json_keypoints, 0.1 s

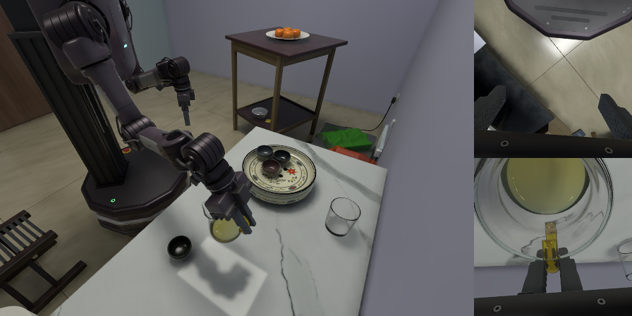R 429 -648 146, 39 -33 -86, 65 76 0, 13. L 304 -44 123, 0 0 -100, 0 100 0, 110. Camera 343 -941 609, 15 75 -64, 98 -21 -1
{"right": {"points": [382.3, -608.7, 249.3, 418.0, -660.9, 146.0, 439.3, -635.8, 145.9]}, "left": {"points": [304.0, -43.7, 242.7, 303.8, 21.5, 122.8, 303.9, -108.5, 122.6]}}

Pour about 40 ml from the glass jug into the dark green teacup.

{"right": {"points": [333.1, -617.1, 237.1, 372.0, -681.7, 143.2, 387.5, -669.0, 143.1]}, "left": {"points": [304.1, -43.6, 242.6, 304.0, 21.5, 122.6, 304.1, -108.5, 122.6]}}
